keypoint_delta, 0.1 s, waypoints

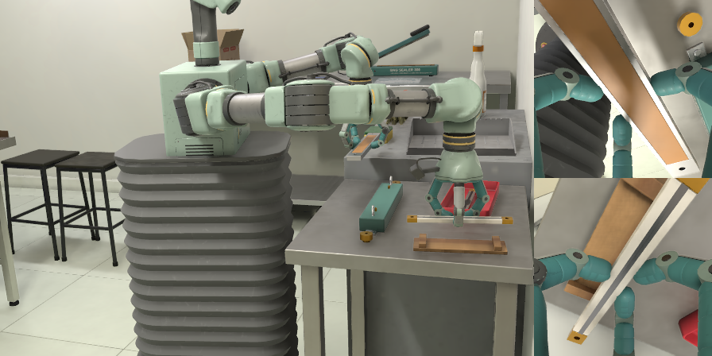R 350 435 1211, 0 100 0, 23 0 97, 19, tips 0 -19 132, 14 9 131, -14 10 131. L 226 378 1667, 0 100 1, 94 0 -34, 40, tips 0 33 133, 22 -13 132, -22 -13 132. Base. Camera 483, -1 26 97, 100 5 0

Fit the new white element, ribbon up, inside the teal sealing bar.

R467475562518499511493500483t500507497i492494495m507495496 L500499501486500503513500493t500489495i497509497m503509497 B500500500
